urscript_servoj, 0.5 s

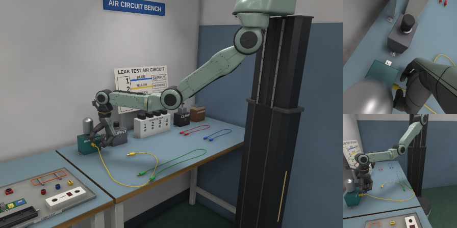R joints 39 44 49 1 -91 136, 637 -429 873, 63 5 -77, -77 -7 -64, 12, tips 20 34 128, 24 79 130, 8 52 84, -13 49 74. Torso joints 702. Base. Camera 865 857 1413, -44 -85 -28, -89 45 3
servoj([0.6843, 0.7633, 0.8555, 0.0230, -1.5803, 2.3724])
rq_move(228)
set_thumb([0.020, 0.034, 0.128])
set_index([0.024, 0.079, 0.130])
set_middle([0.008, 0.052, 0.084])
set_ring([-0.013, 0.049, 0.074])
set_torso([0.702])
set_base([0.000, 0.000, 0.0000])

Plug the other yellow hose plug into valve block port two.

servoj([0.6812, 0.5501, 1.3057, -0.1305, -1.8572, 1.9248])
rq_move(227)
set_thumb([0.021, 0.034, 0.128])
set_index([0.024, 0.078, 0.130])
set_middle([0.008, 0.052, 0.089])
set_ring([-0.013, 0.048, 0.079])
set_base([0.000, 0.000, -0.0003])
